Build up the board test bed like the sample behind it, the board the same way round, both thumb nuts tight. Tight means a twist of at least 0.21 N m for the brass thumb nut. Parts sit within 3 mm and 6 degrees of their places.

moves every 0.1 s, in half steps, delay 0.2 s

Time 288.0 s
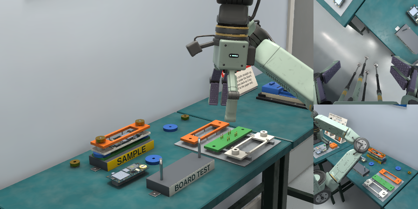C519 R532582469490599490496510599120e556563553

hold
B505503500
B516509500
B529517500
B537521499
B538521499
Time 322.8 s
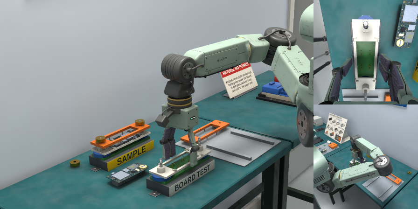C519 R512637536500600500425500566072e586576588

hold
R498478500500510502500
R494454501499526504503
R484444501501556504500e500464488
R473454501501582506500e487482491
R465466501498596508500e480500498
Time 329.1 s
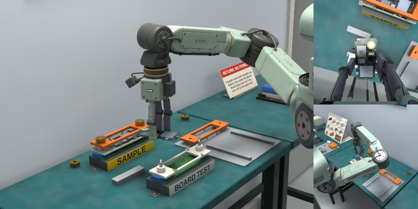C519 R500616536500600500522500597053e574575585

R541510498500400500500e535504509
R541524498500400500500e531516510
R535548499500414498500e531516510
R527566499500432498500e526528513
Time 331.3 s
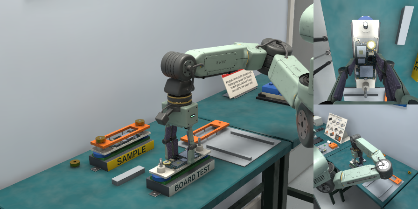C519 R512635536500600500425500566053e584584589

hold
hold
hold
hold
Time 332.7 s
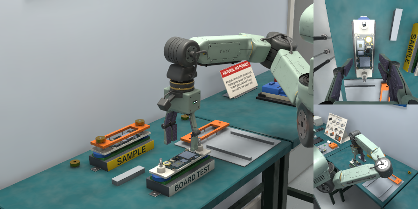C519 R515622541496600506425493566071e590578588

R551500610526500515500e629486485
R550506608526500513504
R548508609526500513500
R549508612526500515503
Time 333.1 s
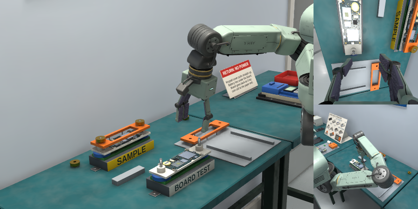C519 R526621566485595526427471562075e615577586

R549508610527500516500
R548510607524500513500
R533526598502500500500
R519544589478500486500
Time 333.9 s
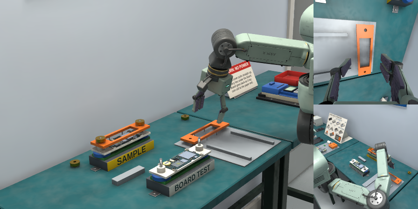C519 R537633601490598516425483564077e631590584

R495516507484500489500
R498506502
hold
hold
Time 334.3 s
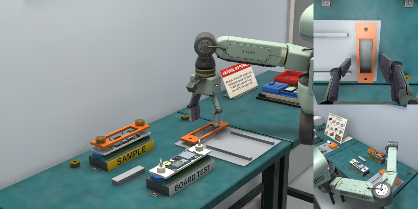C519 R535637604500600500425500566077e623591587

R500512500
R500526500
R500532500
R500530502
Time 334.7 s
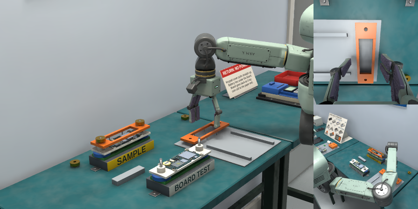C519 R535639604500600500425500566077e623592587

R500520500
R500512500
hold
hold
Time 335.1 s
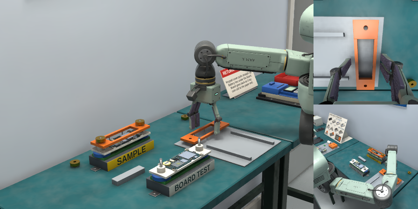C519 R535644604500600500425500566077e623595587

R500500500500500500472
hold
hold
hold
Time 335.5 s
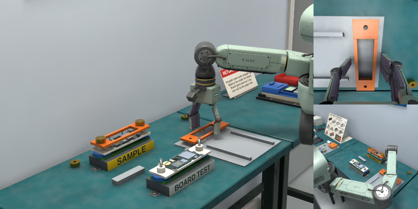C519 R535644604500600500425500566070e623595587

hold
hold
hold
R500500500500500500491
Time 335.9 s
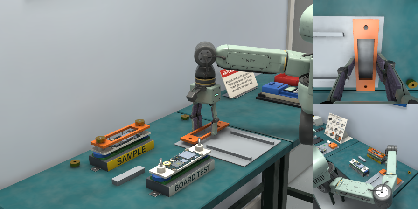C519 R535644604500600500425500566055e623595587

hold
hold
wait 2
R500472498
R499442494
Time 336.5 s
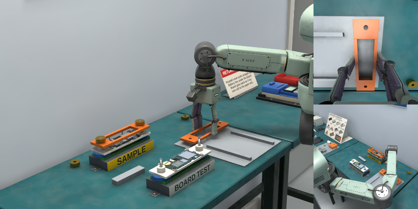C519 R535644604500600500425500566055e623595587

R491416472e491432492
R482412447e485424491
R472428417e477440493
R464452393
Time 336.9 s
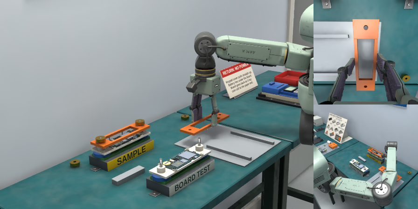C519 R534632600500600501425499566055e622583586

R462470382
R461474380
R461476380
R459476378e432476503
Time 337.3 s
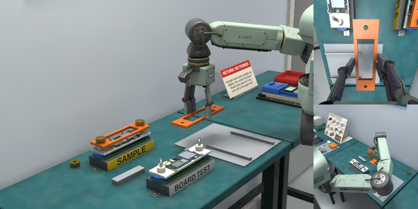C519 R525621574500600501425499566055e614575586

R459476378e422478501
R460482382
R464500393
R469520408
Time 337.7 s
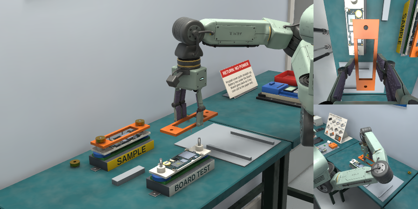C519 R518616552500600501425499566055e598569585

R481538443
R491546476
R499532496
hold
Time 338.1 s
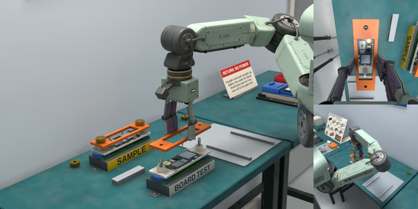C519 R513622536500600501425500566055e588567584

hold
hold
R498504502
R498510500
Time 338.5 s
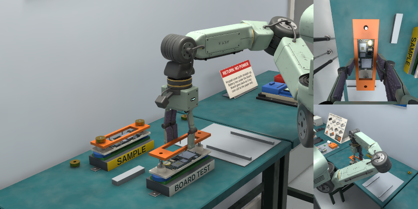C519 R513624535500600500425500566055e588568585

R500510500
R500508500
R500508500
R500508500
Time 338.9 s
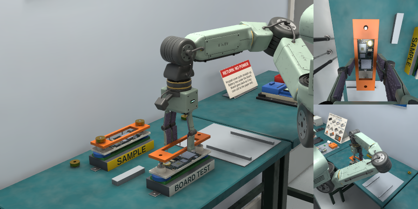C519 R512626536500600500425500566055e588569585

hold
hold
hold
R500514500
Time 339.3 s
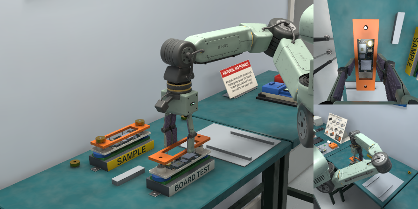C519 R512627536500600500425500566055e588569585

R500526500
R500524500
R500514500500500500513
R500508500
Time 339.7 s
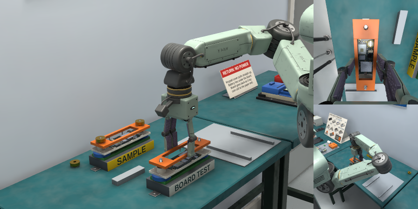C519 R512631536500600500425500566055e587571586

hold
hold
hold
hold
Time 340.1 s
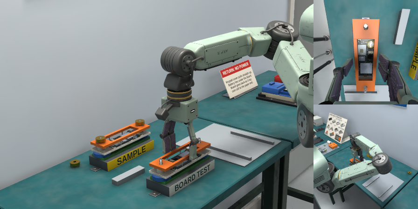C519 R512632536500600500425500566068e587571586

R502474502502500500500
R502448513504500503500
R505444546509500506497
R509458586515500507495
R514478613518500510500
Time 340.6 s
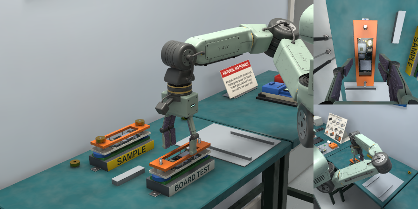C519 R513624540498600504425496566068e591568585

R516498626520500510496
R515508627522500511500
R515510629522500511500
R515508627520500510500
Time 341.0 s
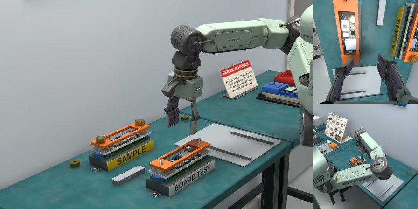C519 R516622565491598518426481564061e606570585

R517508628520500510496
R517508630522500513500
R515510629522500511497
R515510631522500511500
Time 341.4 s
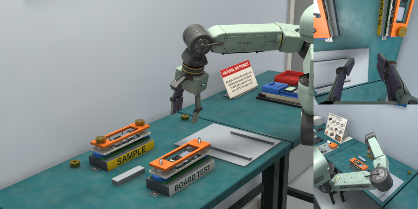C519 R519623589484594530427469561057e619575584

R513510627522500511497
R515508629522500513500
R513510627518500510500
R507526618498500500500
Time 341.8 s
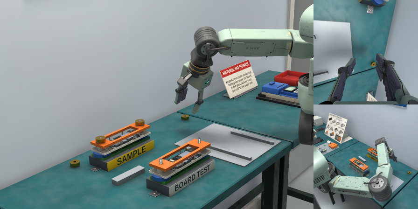C519 R523625619477586545431453554052e627581583

R496544601472500486500
R486552573456500475500
R481552545447500471500
R480544527450500474500
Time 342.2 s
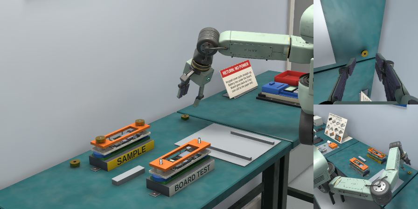C519 R524631640482592535429463559052e616585588

R484536519459500480500
R489524512474500487500
R495510503491500494500
hold
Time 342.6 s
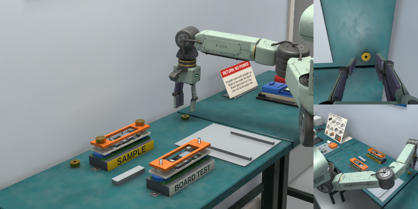C519 R521640646498600502425498566052e593589591

hold
R500514502
R500528500
R500534500
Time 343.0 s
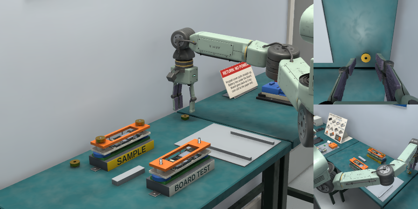C519 R520640646500600500425500566052e592589591

R500530500
R500520500
R500512500
hold
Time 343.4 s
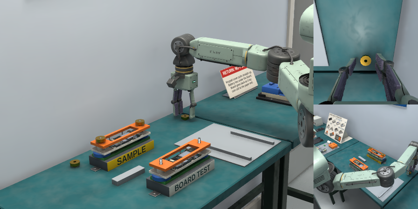C519 R520647646500600500425500566052e593592591

hold
R500500500500500500470
hold
hold
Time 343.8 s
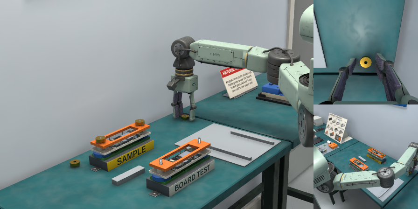C519 R520648646500600500425500566052e593592591

hold
hold
hold
hold
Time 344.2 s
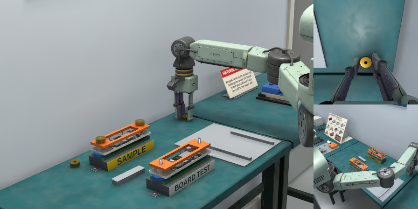C519 R520648646500600500425500566028e593592591

R500500500500500500493
hold
R500500500500500500504
hold
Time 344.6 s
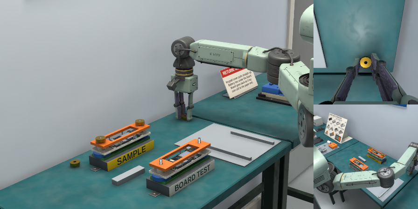C519 R520648646500600500425500566027e593592591

hold
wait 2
R501478496500488500500
R501458484500476500500
R504454452500456500500
